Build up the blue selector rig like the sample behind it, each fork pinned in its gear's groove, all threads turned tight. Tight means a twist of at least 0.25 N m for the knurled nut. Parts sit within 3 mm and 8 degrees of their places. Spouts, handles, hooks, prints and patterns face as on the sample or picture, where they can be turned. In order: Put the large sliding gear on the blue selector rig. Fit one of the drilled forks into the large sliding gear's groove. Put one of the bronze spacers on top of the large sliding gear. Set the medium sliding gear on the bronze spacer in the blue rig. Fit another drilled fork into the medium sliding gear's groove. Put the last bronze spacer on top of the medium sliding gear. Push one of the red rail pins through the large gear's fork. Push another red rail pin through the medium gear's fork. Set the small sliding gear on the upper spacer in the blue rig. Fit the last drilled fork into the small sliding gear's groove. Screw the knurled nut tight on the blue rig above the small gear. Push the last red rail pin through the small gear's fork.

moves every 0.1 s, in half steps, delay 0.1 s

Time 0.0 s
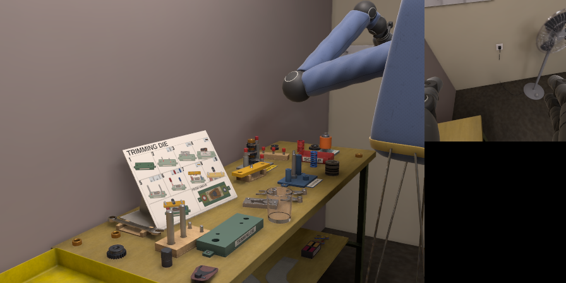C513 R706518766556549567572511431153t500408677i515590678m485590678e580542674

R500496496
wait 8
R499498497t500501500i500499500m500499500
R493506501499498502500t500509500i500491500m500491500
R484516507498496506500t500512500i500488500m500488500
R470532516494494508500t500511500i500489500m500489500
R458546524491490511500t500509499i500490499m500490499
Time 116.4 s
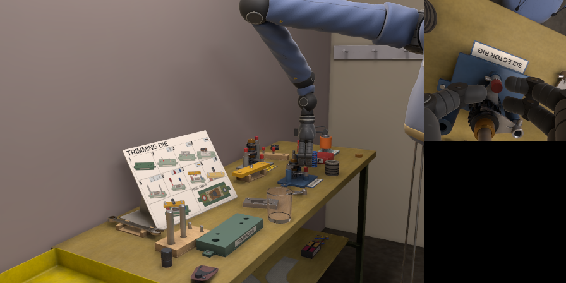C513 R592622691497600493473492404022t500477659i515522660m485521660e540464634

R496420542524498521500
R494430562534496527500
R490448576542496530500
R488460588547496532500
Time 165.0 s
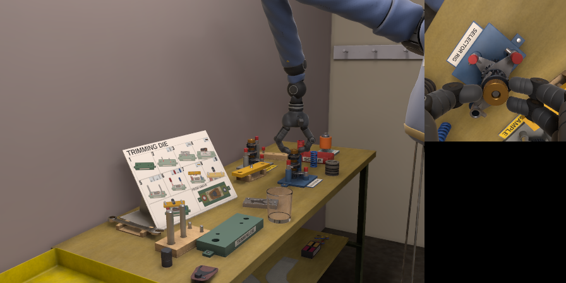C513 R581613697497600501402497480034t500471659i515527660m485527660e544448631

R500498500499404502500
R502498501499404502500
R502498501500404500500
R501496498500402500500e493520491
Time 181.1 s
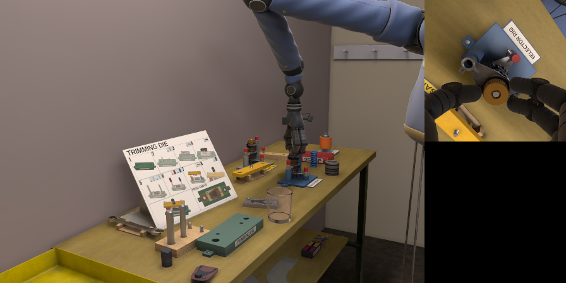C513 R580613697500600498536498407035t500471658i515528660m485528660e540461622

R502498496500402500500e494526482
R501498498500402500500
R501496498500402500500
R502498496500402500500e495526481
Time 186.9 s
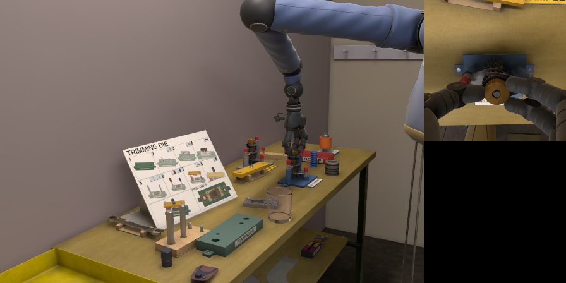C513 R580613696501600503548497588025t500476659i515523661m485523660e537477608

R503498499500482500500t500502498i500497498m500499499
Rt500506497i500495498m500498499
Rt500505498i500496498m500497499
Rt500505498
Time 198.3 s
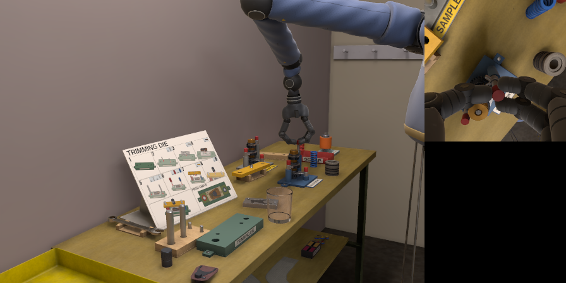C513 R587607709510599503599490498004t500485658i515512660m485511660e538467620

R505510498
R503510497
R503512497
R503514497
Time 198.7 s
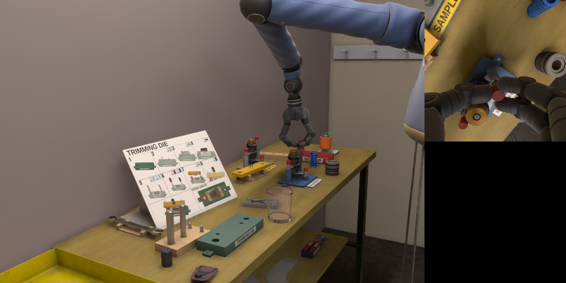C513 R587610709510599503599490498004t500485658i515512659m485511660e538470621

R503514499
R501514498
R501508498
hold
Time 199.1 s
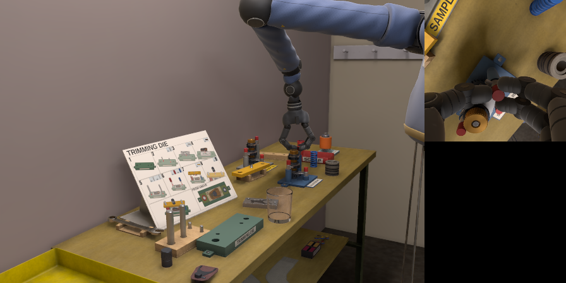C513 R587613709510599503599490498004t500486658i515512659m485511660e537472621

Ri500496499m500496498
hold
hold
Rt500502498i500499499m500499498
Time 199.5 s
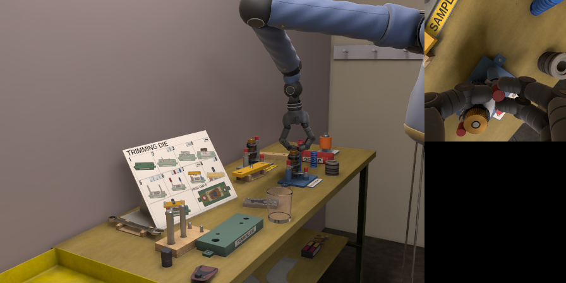C513 R587613709510599503599490498004t500485658i515512660m485511660e537473621

Rt500498500i500503500m500504500
Rt500495500i500506500m500507500
Rt500495501i500506501m500507501
Rt500496501i500506501m500507501
Ri500503500m500503500
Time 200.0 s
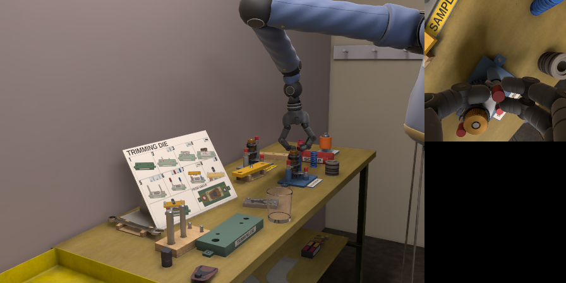C513 R587613709510599503599490498015t500481659i515518660m485518660e537473621

Ri500501500m500501500
R503494499t500497500i500502500m500502500
R503482499m500502500
R503466497i500502500
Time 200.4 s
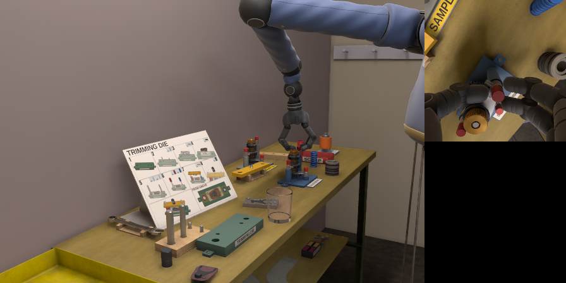C513 R587612709510599503599490498020t500478659i515520660m485520660e537472621

R508440490e509452493
R518418482500500504500t500497500i500503500m500503500
R539406464499500508500t500488500i500512500m500512500
R555408451495500511500t500487501i500513500m500513500
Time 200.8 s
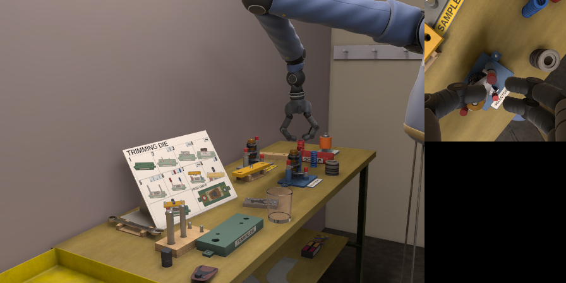C513 R591597705507600503600493498028t500474659i515524660m485524660e541458618

R559418446495500511500
R556432447496500509500e527428507
R543452459t500498500
R529470473497500501500t500499499
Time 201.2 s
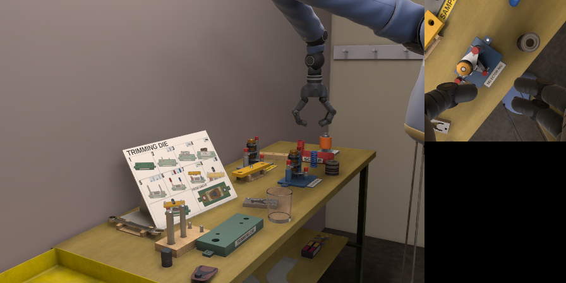C513 R602582695499600502600501498048t500464659i515534660m485534660e546442617

R515486485t500500499
R507494494
hold
hold
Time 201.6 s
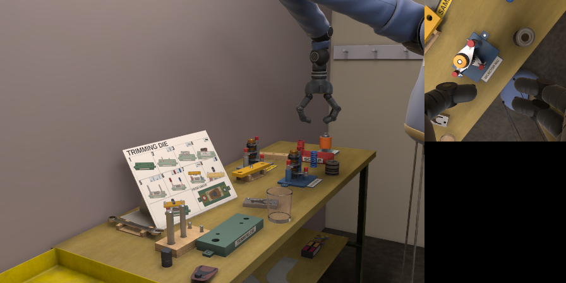C513 R603581693500600501600500498048t500464659i515534660m485534660e547441617

hold
hold
hold
hold
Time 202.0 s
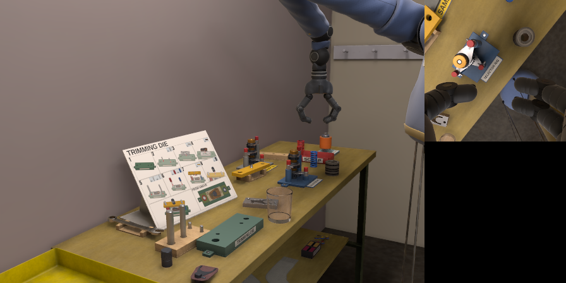C513 R603581693500600501600500498048t500464659i515534660m485534660e547440618

hold
hold
hold
hold
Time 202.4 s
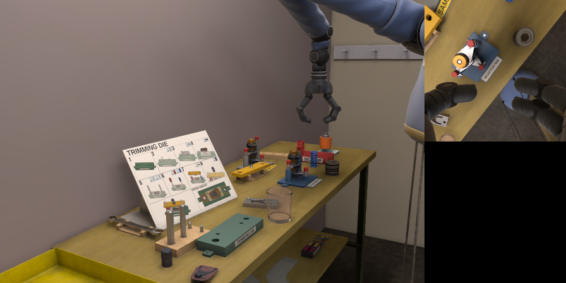C513 R603581693500600501600500498048t500464659i515534660m485534660e547441618

done
